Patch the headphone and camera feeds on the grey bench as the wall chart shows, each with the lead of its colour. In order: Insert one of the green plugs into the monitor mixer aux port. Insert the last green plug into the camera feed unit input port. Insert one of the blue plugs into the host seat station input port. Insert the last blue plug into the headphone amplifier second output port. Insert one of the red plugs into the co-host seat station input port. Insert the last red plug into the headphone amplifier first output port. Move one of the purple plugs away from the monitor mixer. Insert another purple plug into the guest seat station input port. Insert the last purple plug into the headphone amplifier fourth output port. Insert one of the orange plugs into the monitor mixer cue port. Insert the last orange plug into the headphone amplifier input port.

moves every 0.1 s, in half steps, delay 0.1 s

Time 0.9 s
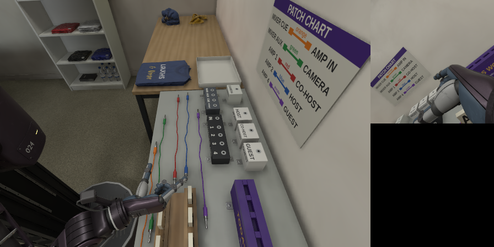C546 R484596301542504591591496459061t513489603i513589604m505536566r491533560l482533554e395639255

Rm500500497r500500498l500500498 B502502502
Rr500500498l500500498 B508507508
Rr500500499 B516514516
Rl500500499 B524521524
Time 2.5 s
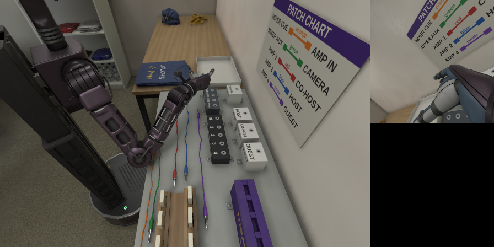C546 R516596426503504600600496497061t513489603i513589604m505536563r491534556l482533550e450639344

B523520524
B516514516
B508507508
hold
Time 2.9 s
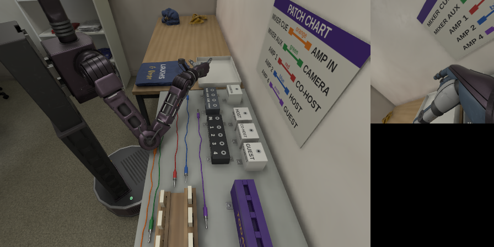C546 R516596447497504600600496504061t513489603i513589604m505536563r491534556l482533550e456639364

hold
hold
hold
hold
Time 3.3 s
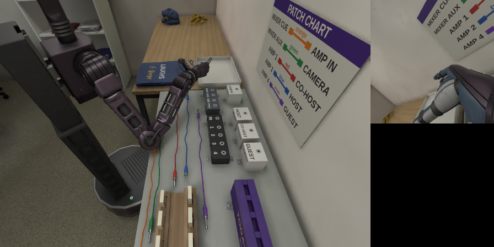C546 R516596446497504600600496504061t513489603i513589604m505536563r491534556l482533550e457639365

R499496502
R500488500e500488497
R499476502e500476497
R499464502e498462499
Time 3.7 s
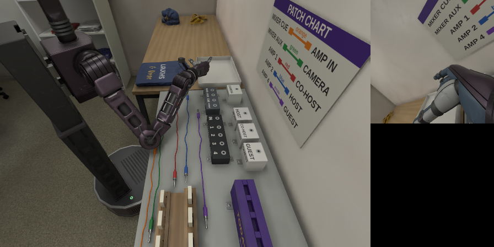C546 R516594447497504600600496504061t513489603i513589604m505536563r491534556l482533550e457638365

R496454502e500456500
R497446500e504452501
R499444502e507452501
R499450502e504454501
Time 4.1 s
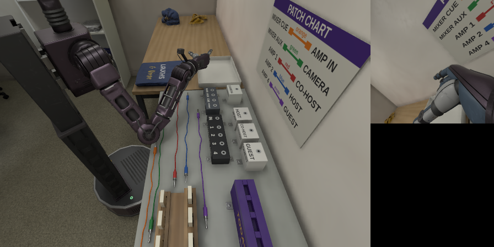C546 R516585447497504600600496504061t513489603i513589604m505536563r491534556l482533550e457630366

R499454502e501454498
R499458502e498456499
R499456502e498456499
R497454503e500454500
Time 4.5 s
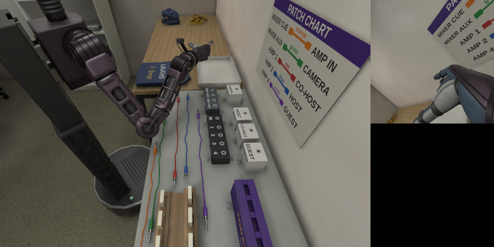C546 R516576447496504600600496504061t513489603i513589604m505536563r491534556l482533550e458621366

R497456503e498454499
R497456500e497454497
R497454500e500454497
R499454502e501454498
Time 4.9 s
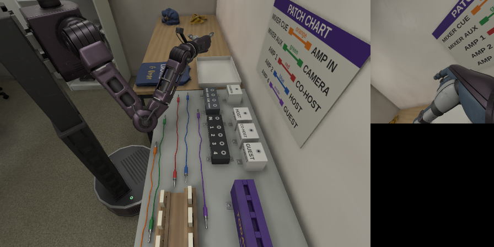C546 R516567447497504600600496504061t513489603i513589604m505536563r491534556l482533550e457612366

R499456502e501456498
R499456502e500456500
R499454502e498454499
R497452503e498452499
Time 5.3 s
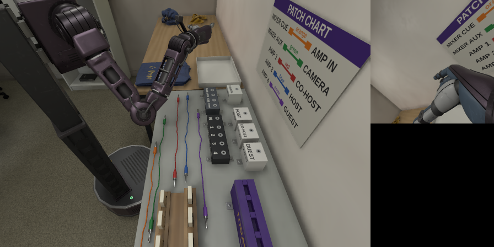C546 R516557447496504600600496504061t513489603i513589604m505536563r491534556l482533550e458603366

R496454502e500452497
R497458500e497456497
R499466502e493458497
R499478502e493470497
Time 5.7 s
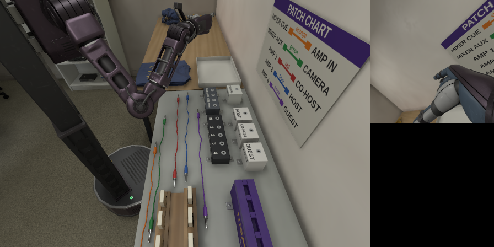C546 R516549447497504600600496504061t513489603i513589604m505536563r491534556l482533550e457593366

hold
hold
hold
hold
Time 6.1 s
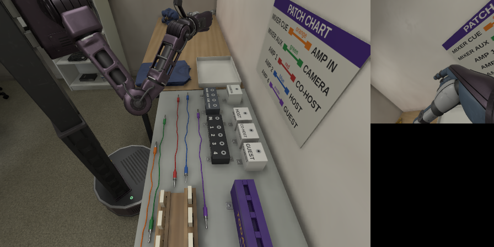C546 R516547447496504600600496504061t513489603i513589604m505536563r491534556l482533550e456590365

hold
hold
R497506500497500500500
R493526497494502501500
R488554490487504500500
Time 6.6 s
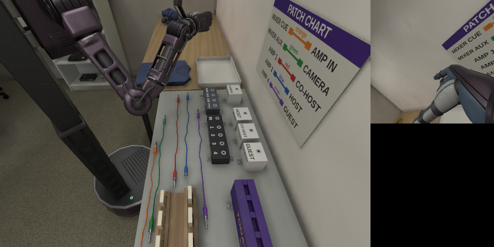C546 R516548446497505600600496504061t513489603i513589604m505536563r491534556l482533550e456590365

R479582481482506501500e445516476
R473606470476508501500e424518470
R461626459469508501500e408516462
R449640446463508501500e395508452
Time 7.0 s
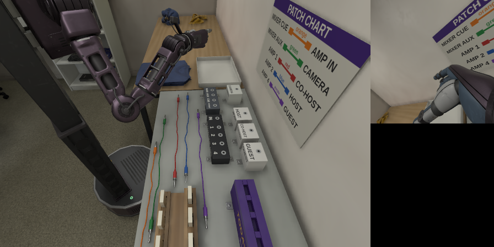C546 R512566442501518598600497499061t513489603i513589604m505536563r491534556l482533550e446592361

R434644432458508502500e386496447
R423644417452506502500e379482444
R415636408449504503500e379468446
R408624403449502503500e382458449
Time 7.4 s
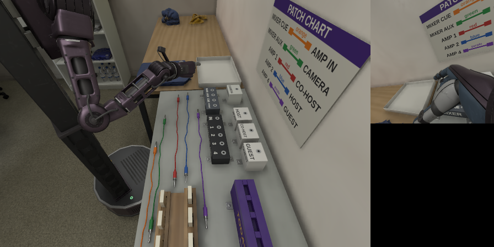C546 R499596426505547588600497495061t513489603i513589604m505536563r491534556l482533550e423592351

R406606399451500504500e389448452
R407588402452498505500e402442460
R416568410457496506500e417440466
R428550424463496504500
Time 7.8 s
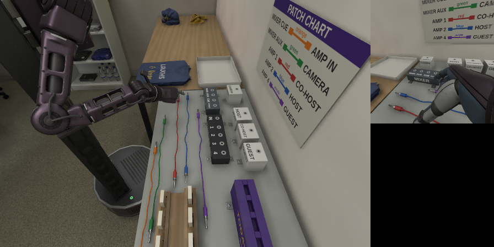C546 R480617405504573568600498496061t513489603i513589604m505536563r491534556l482533550e400582341

R441534440472496503500
R462520462480496502500
R481510479488498503500
R494504495
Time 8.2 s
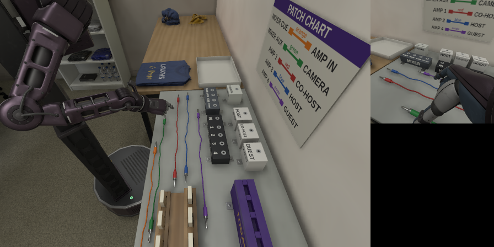C546 R469624393501584554600499499061t513489603i513589604m505536563r491534556l482533550e389573337

hold
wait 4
R502500504
hold
hold
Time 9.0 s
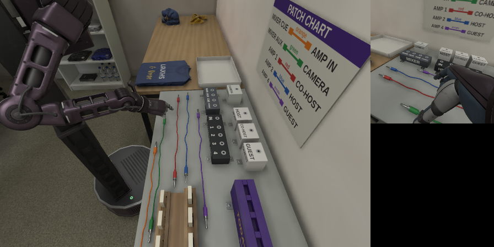C546 R469624393500585553600500499061t513489603i513589604m505536563r491534556l482533550e389572337

hold
R495510493t500510501i500490501
R488526486t500512501i500489501
R488556486t500514501i500486501
R491578492t500512500i500487500
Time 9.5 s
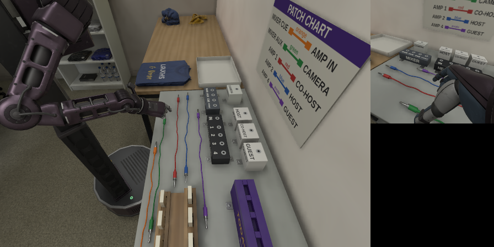C546 R468627391500585553600500499048t513497605i513580605m505536563r491534556l482533550e388571336

R495576503t500503500i500496500
R500558510500500500500t501514499i501486499m500500498r500500498l500500498
R500532510t500504500i500497500m500500499r501500500l500500499
Rm500500501r500500501
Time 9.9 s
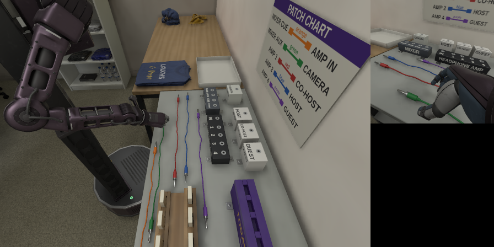C546 R467641391501585553600500499032t513508605i513569605m505536562r491534555l482533550e391575338

Rt499499500m500500501r500500501l501500501
hold
hold
R504508514t500505500i500495500
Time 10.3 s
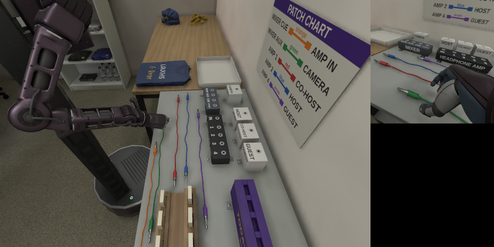C546 R467642391500585553600500499027t512512604i513567605m505536563r492534556l482533550e391575339

R507516529t500505500
R509526540500502500500t500505500
R507532542t500504500i500495500
R505534532t500504500i499495500
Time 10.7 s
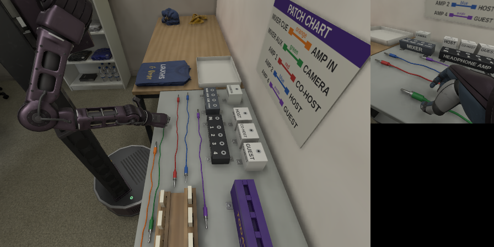C546 R468646396501585553600500498020t513517604i513562605m505536562r492534556l483533550e391580343

R503532518t500504500i499495500
R501528508t500504500i500495500
R501520506t500504500i500494500
R500510503t500504500i501494500
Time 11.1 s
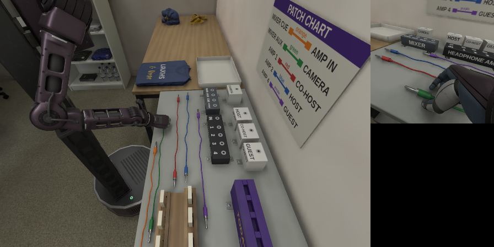C546 R468652400501585553600500498013t513521605i513556606m505536562r492534556l483533550e393584348

Rt500504500i501494500
Rt500505500i501494500
Rt499505500i500494500
Rt499506500i500494500
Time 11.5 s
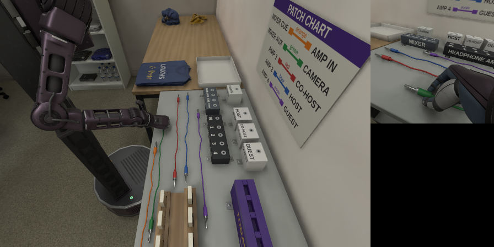C546 R468653400501585553600500498006t514525605i514549606m505536562r492534556l483533550e393585348

Rt500506498i501494498
R501490506497500500500t500514495i502487494m500500498r500500498l500500498
R500472510496500499500t501521492i504480490m500500497
R499450527491492495500t501518494i503484493r500500497
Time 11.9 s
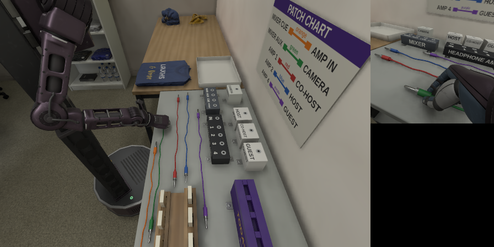C546 R469651400501585553600500498003t513526605i513547606m505536561r492534555l482533549e393585348

R497440546483484489500t501511497i502490496m500500497l501500498
R495442567476478486500t501509497i501491497r500500498e484516536
R495452580473476483500m500500497r500500498l501500498e500522536
R496460589473474483500t501510497r500500498l500500498e516526531
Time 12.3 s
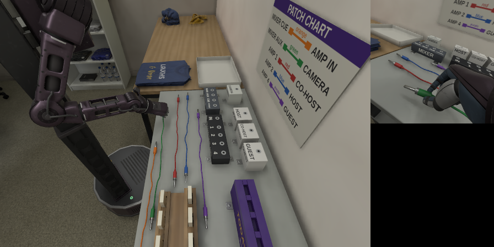C546 R468641409502591542599493510004t513526605i513548606m505537558r492534552l483533547e388586353

R497464590474474482500t501511497i502489496m500500497r500500498l500500498e529528528
R497466590474476482500r500500498l500500498e537530530
R497468593472476480500t501513496i502487495m500500498r500500498l500501498e549534532
R499468594472476480500t502515495i503485494m500500498r500501498e561536536
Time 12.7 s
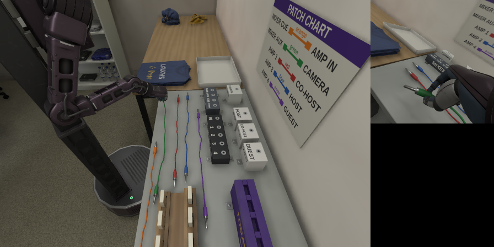C546 R467634426509597525595484529004t513526604i513548606m505537555r492534550l482533544e393591360

R502470594472476480500t502517494i503483492e571536542
R507472590473478479500t502519493i503481491m500501498l500501499e582534548
R513474590473478479500t503520492i501480490r499501499e583530559
R533476570473480479500t505520492e580522557
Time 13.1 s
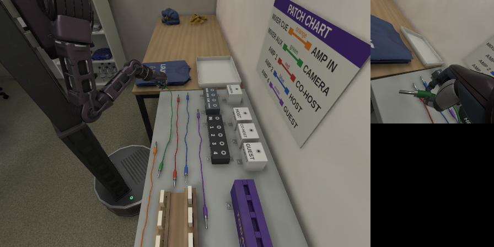C546 R468628444520598508586478547003t511527604i517546605m505537553r492534548l482534543e406599369

R556478545472480480500i501481491l500501500
R573482518472480480500t505517494i502485493r500501499
R581486501472480477500t503511497i501492497
R586490492472482477500t502510497i501492497r500501499e566496504
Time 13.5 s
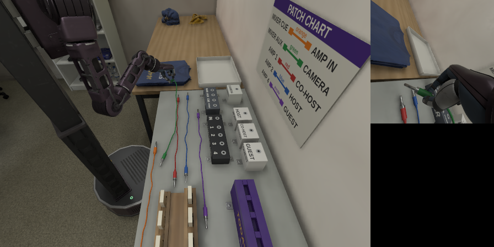C546 R480624451534594493575477562004t514526604i513547605m505538552r491536547l482535543e422602378

R586490489472482477500t500509498
R584492488472482477500
R582492487470482476500
R584494485470484476500
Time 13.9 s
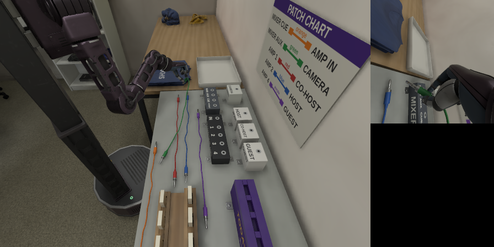C546 R499622448550584480562480576004t515526605i513548605m505538552r491536547l482535543e436600378

R584496485469484478500
R582496484469486478500
R581496485469486478500t499510497
R581500485469486478500
